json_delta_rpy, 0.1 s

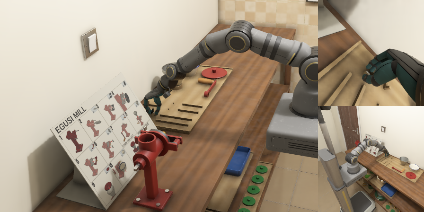R 673 0 34, 1 0 -100, 100 -1 1, 17, tips 13 25 104, 18 54 105, 4 55 105. Base. Camera -59 1409 909, 39 -79 -47, -91 -41 -8

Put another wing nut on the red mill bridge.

{"arm": {"position": {"x": -0.6, "y": -0.2, "z": -0.7}, "grip": 0.19, "thumb": {"thumb_x": 0.0, "thumb_y": 4.4, "thumb_z": 0.5}, "index": {"index_x": 0.2, "index_y": -5.7, "index_z": 0.6}, "middle": {"middle_x": 0.0, "middle_y": -4.8, "middle_z": 0.9}}}
